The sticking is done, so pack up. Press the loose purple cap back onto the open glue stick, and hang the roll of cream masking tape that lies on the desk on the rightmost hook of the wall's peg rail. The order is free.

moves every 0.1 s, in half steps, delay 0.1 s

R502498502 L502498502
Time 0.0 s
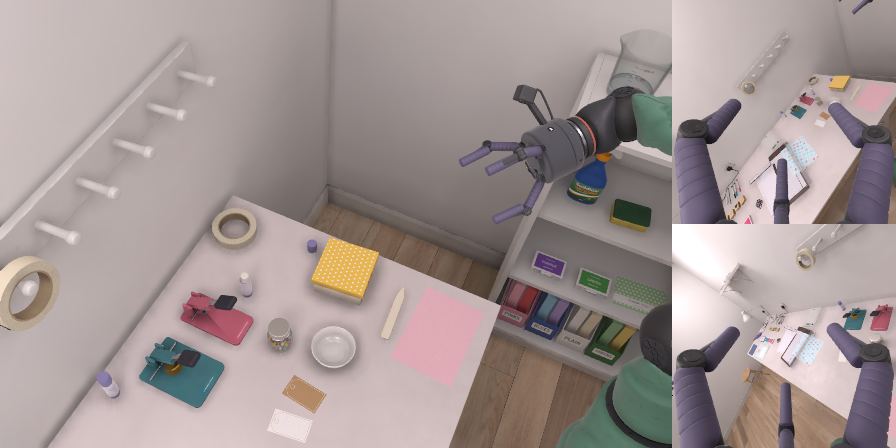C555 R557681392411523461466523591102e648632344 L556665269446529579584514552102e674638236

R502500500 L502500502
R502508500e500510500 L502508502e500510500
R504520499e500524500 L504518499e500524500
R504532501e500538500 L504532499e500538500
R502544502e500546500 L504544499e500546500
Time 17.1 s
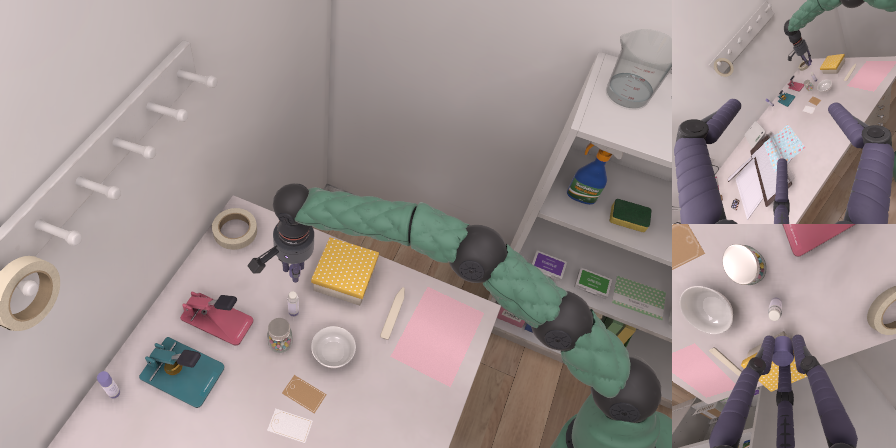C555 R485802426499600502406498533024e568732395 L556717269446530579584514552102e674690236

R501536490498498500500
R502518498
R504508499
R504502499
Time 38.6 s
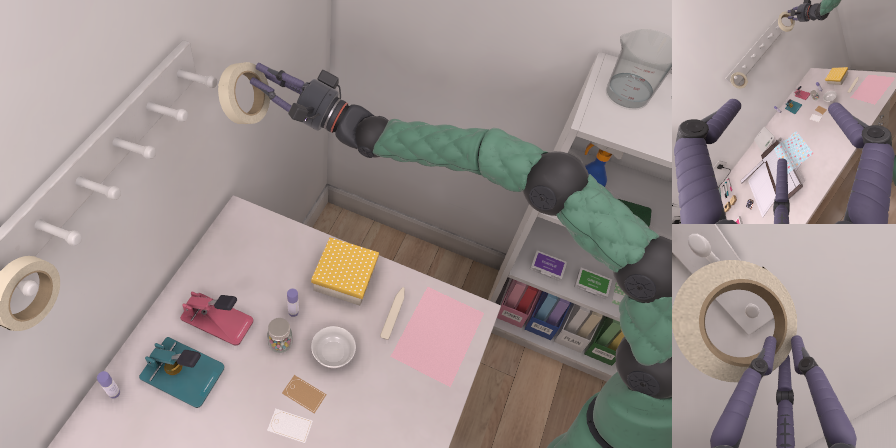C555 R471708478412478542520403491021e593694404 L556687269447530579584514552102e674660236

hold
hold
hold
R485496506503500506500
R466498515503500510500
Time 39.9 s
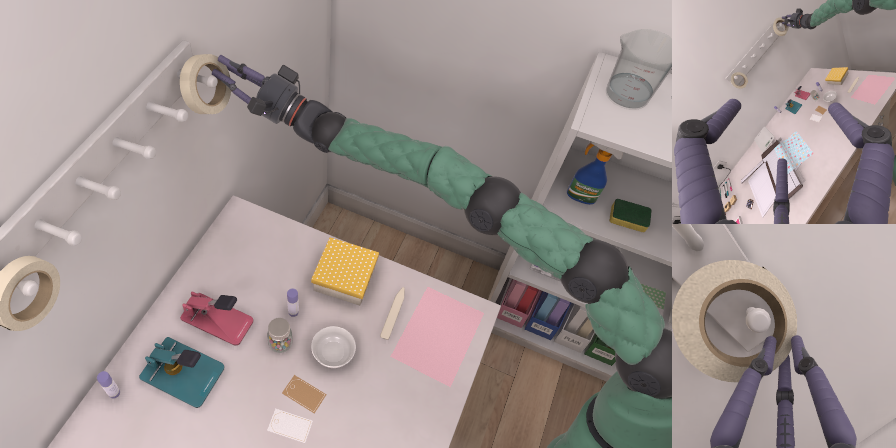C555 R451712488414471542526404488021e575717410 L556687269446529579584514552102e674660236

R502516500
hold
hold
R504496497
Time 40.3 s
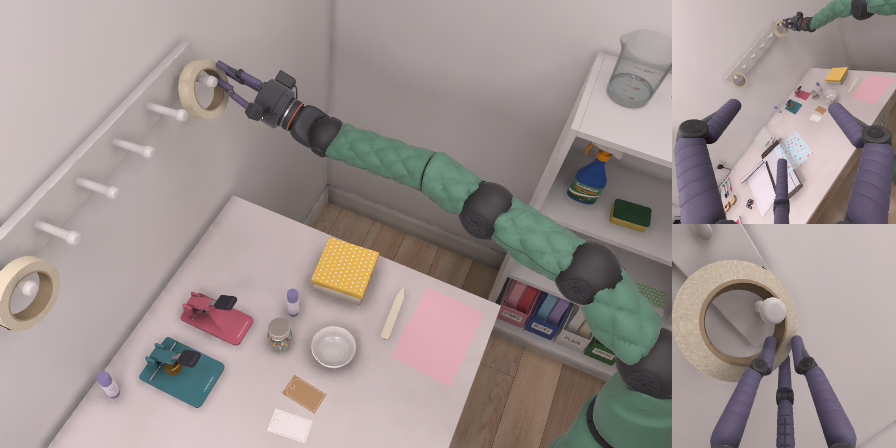C555 R450716488414471542526404488021e573722411 L556687269446530579584514552102e674660236

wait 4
R506494497
hold
hold
hold
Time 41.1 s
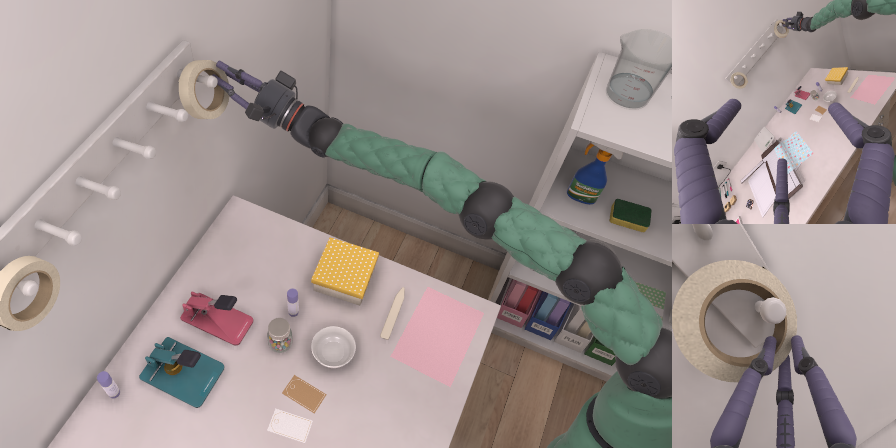C555 R450716488414471542526404488021e573722411 L556687269447530579584514552102e674660236

R504494497500500500523
hold
hold
hold
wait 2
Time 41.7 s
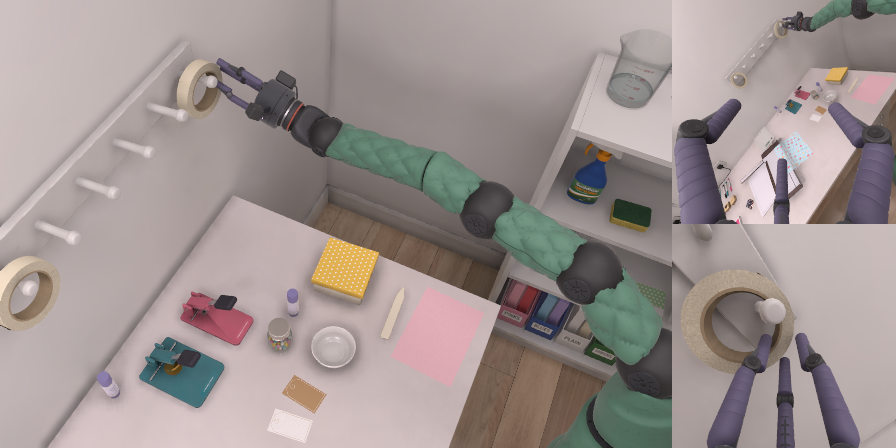C555 R450715488414471542526404488033e573721411 L556687269447530579584514552102e674660236

R508498497
R525504488
R549510477500500500509
R574514465
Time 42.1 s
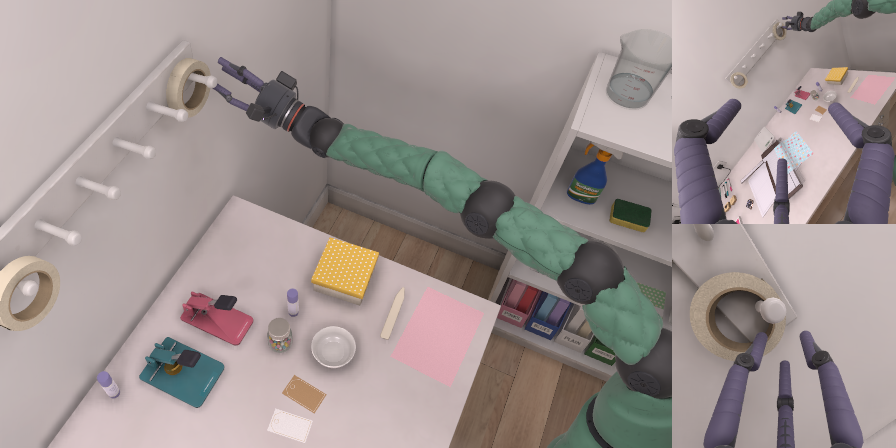C555 R451716487414471542526404488044e574720411 L556687269447530579584514552102e674660236

R591514456500500500540
R602510451500498500540
R606504448500498500540
R595500456500500502527
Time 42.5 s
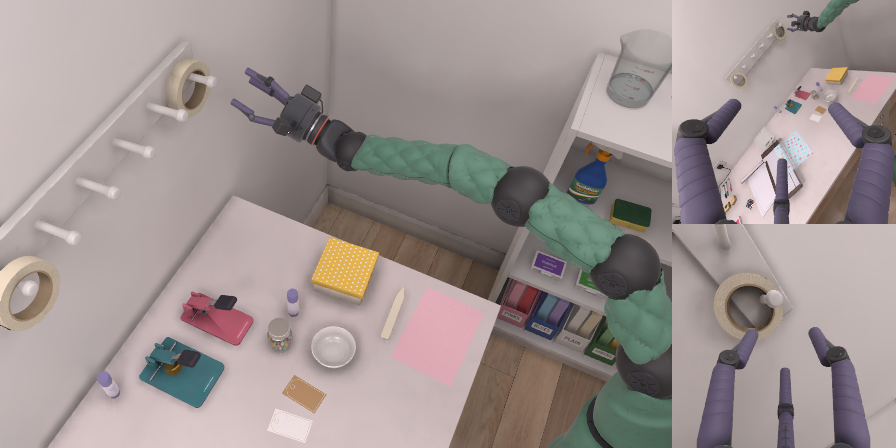C555 R465719481414472542526404488075e585706408 L556687269447530579584514552102e674660236

R574498465
R543498477
R521496489
hold
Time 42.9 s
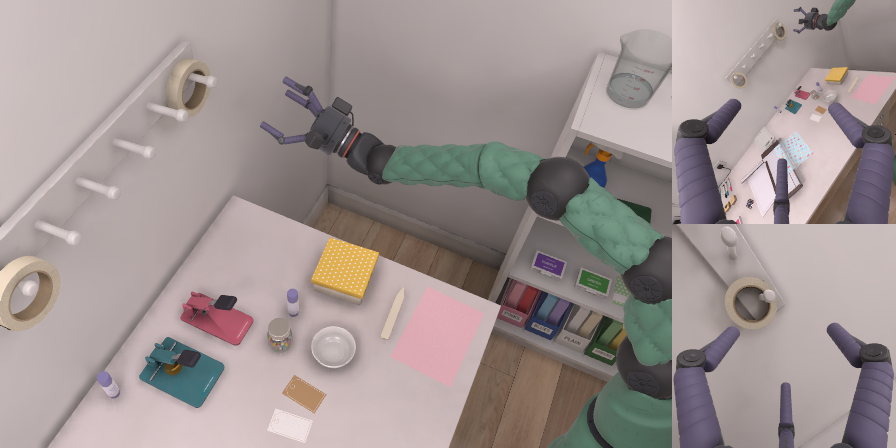C555 R479719474414471542526404488102e594697404 L556687269447530579584514552102e674660236

hold
hold
hold
hold
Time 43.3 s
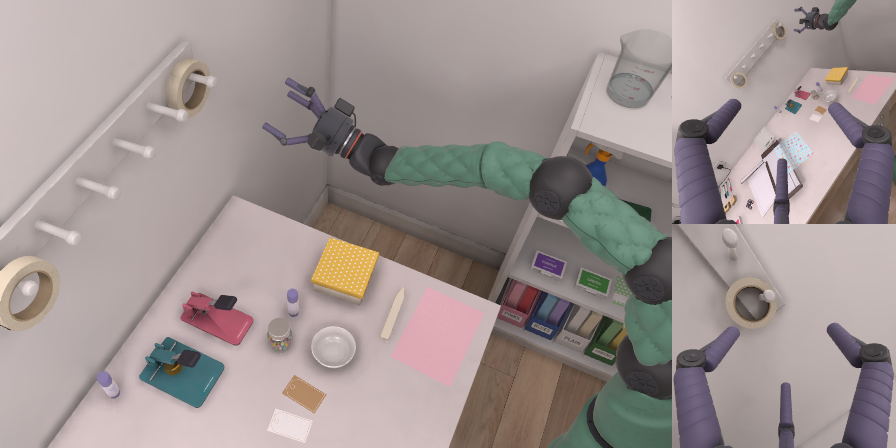C555 R479719474414471542526404488102e595696404 L556687269447530579584514552102e674660236

hold
hold
hold
hold
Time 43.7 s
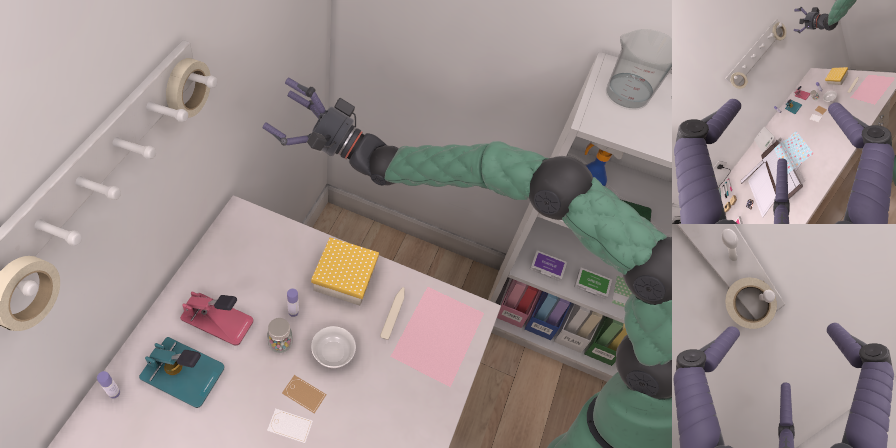C555 R479719474414471542526404488102e595696404 L556687269447530579584514552102e674660236

hold
hold
hold
hold
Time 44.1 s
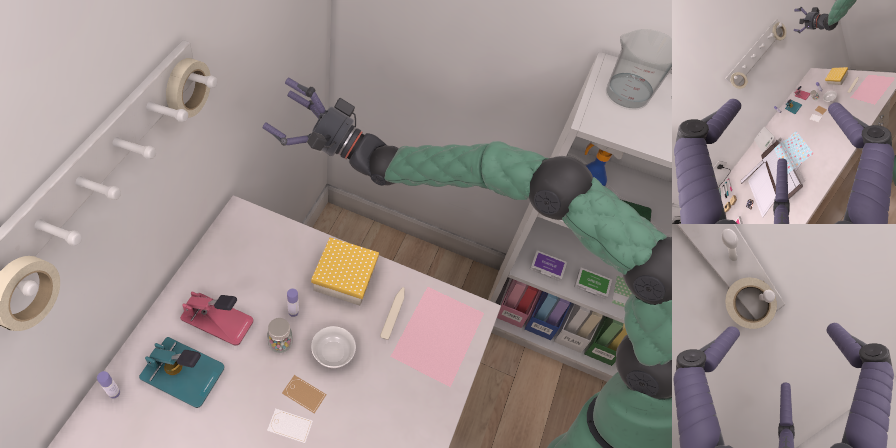C555 R479719474414471542526404488102e595696404 L556687269447530579584514552102e674660236

done
